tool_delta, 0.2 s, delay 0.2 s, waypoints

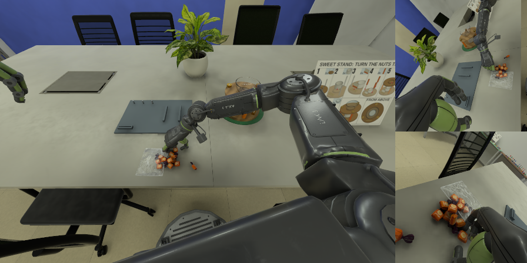R -92 514 311, 0 100 -1, -96 0 -29, 18, tips 17 24 106, 17 70 108, 7 44 74, -10 40 66, -21 39 59. L -409 171 227, 0 100 0, -72 0 -70, 29, tips 15 -25 125, 24 -68 125, 7 -69 125, -10 -40 66, -21 -39 59. Base. Head -16 50. Camera 511, 0 77 64, 100 0 0

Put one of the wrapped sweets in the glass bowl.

R499501501500500506493t500505500i500495499m500500501r500500500l501500500 L500499500500500499501t501500499r500501499l501500499 B500500500 E502500
